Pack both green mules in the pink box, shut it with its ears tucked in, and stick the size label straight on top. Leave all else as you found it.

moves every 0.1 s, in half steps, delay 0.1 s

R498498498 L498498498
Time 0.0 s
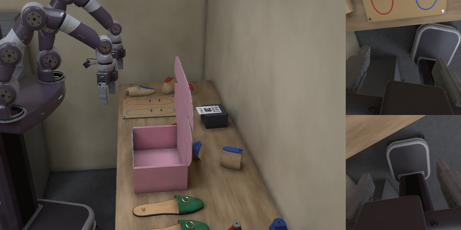C529 R438675614500600500482500402094e380583597 L435683708500600500482500402094e387580689

E490506
E465520
E432539
E401556
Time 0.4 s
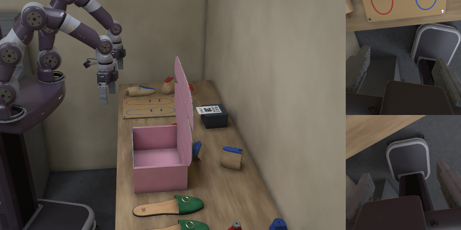C529 R438675614500600500482500402094e380583597 L435683708500600500482500402094e387580689

E384565
E385564
E406553
E441534
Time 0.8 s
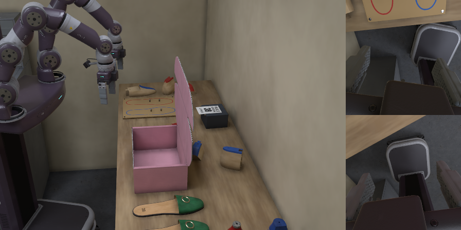C529 R438675614500600500482500402094e380583597 L435683708500600500482500402094e387580689

hold
hold
hold
hold
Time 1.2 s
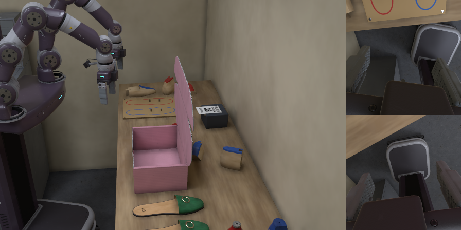C529 R438675614500600500482500402094e380583597 L435683708500600500482500402094e387580689

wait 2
E501500
E515500
E541500
E575500
E608500
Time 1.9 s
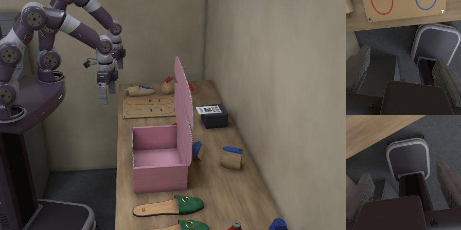C529 R438675614500600500482500402094e380583597 L435683708500600500482500402094e387580689

E633500
E649500
E653500
E644500
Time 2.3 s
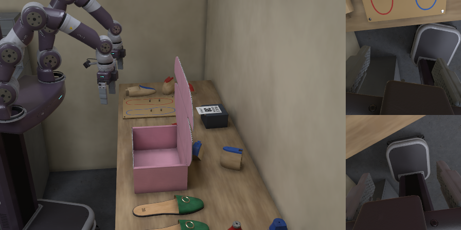C529 R438675614500600500482500402094e380583597 L435683708500600500482500402094e387580689

R496498500 E624500
E594500
E558500
hold
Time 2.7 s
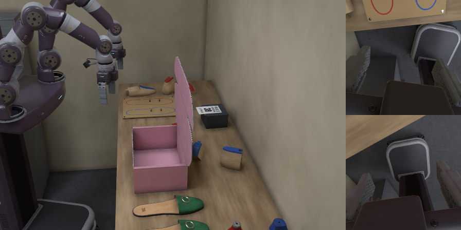C529 R438675614500600500482500402094e380583597 L435683708500600500482500402094e387580689

hold
hold
hold
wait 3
B502495503
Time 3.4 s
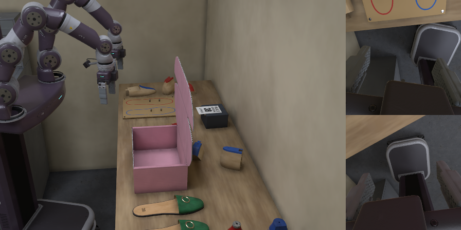C529 R438675614500600500482500402094e380583597 L435683708500600500482500402094e387580689

B506487507
B511476513
L499496492 B515466519
B519457524
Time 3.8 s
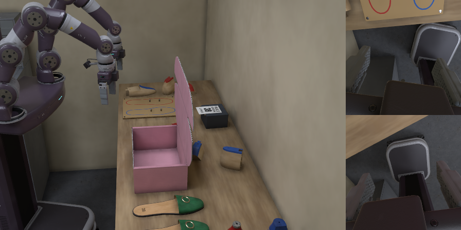C529 R439674612500600499484499401094e382583592 L435683706500600500484500401094e387580684

B522450527
B526444531
B528440533
B529438534
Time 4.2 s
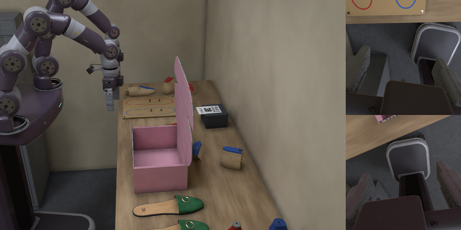C529 R448674595500600500493500400094e394583569 L435683689500600500493500400094e389580661

B528438535
B527440534
B526443532
B524449528
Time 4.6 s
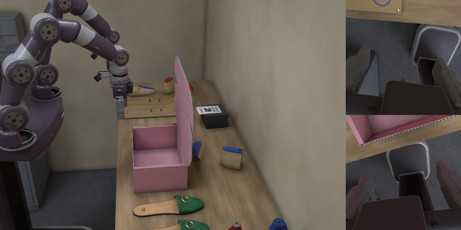C529 R459674579500600500503500400094e408583548 L436683671500600500503500400094e394580640

B520455524
B516464520
B511474515
B507484509
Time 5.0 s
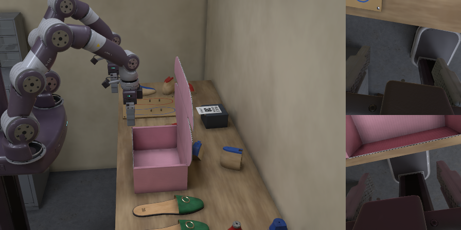C529 R468675568500600500510500400094e417583536 L439683658500600500510500400094e398580626

hold
hold
hold
hold
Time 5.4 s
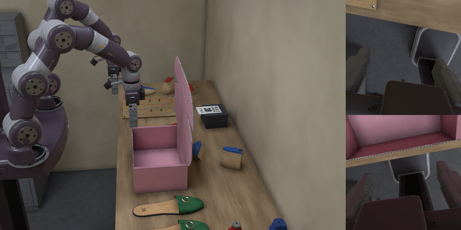C529 R469674568500600500511500401094e418583534 L439683657500600500511500401094e398580625

hold
hold
E489500
E465500
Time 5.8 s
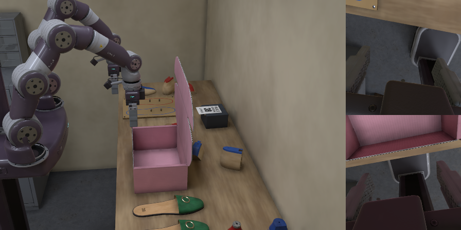C529 R469675567500600500511500401094e418583534 L439683657500600500511500401094e398580625

E431500
E398500
E373500
E362500
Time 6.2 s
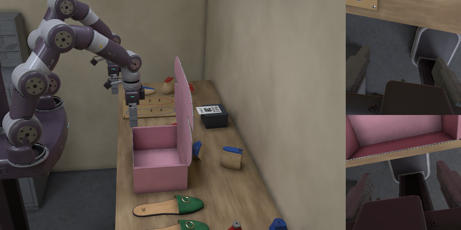C529 R469674568500600500511500401094e418583534 L439683657500600500511500401094e398580625

E366500
E384500
E416500
hold
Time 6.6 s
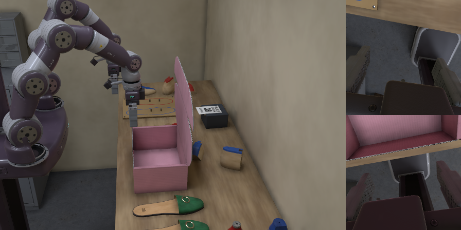C529 R469675568500600500511500401094e418583534 L439683657500600500511500401094e398580625

hold
hold
hold
hold
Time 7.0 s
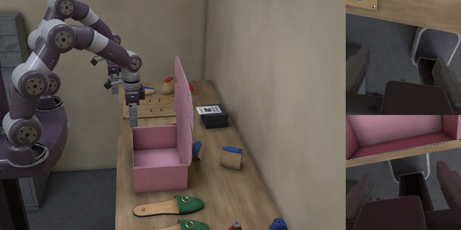C529 R469675568500600500511500401094e418583534 L439683657500600500511500401094e398580625

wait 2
R499500482
R500502464
R501504444
R502504428
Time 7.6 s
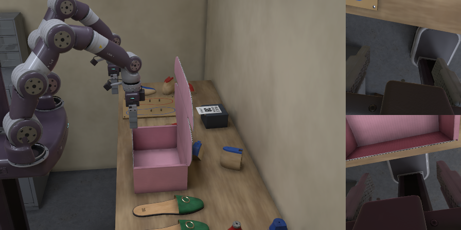C529 R469675563500600500511500401094e418582531 L439683657500600500511500401094e398580625

R505504420
R507506413
R507510411
R507510411
